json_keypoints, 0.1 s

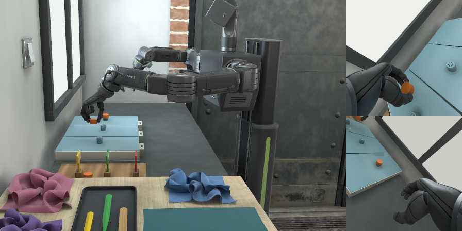R 410 -399 152, 0 1 -100, 99 10 0, 39, tips 13 13 104, 20 65 105, 6 66 105, -9 34 55, -18 33 50. L 613 54 122, 0 1 -100, -93 38 0, 23, tips 12 -21 104, 20 -56 105, 5 -57 105, -8 -36 47, -19 -36 43. Base. Camera 695 1467 501, -26 -93 -25, -96 26 3
{"right": {"points": [409.7, -399.4, 272.1, 380.5, -401.8, 152.1, 439.6, -395.8, 152.2], "thumb": [12.9, 13.5, 104.4], "index": [20.0, 65.3, 105.5], "middle": [5.7, 65.7, 105.2], "ring": [-8.7, 33.9, 55.2], "little": [-18.2, 33.0, 49.7]}, "left": {"points": [613.2, 53.2, 242.3, 593.7, 62.0, 122.3, 633.0, 45.8, 122.3], "thumb": [12.0, -21.3, 104.1], "index": [20.0, -56.1, 105.1], "middle": [5.2, -56.7, 105.2], "ring": [-8.4, -36.2, 47.3], "little": [-18.7, -35.6, 42.5]}, "base": [0.0, 0.0, 0.000]}

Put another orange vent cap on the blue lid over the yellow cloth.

{"right": {"points": [409.7, -399.6, 272.2, 380.5, -402.0, 152.1, 439.7, -395.9, 152.3], "thumb": [13.0, 13.3, 104.4], "ring": [-8.8, 33.8, 55.2], "little": [-18.0, 33.0, 49.4]}, "left": {"points": [592.9, 1.3, 239.1, 581.0, 8.8, 119.1, 604.5, -6.0, 119.1], "thumb": [13.1, -34.8, 100.3], "index": [19.0, -50.0, 103.3], "middle": [5.1, -50.4, 103.1], "ring": [-8.5, -35.8, 47.7], "little": [-18.4, -35.1, 42.9]}}
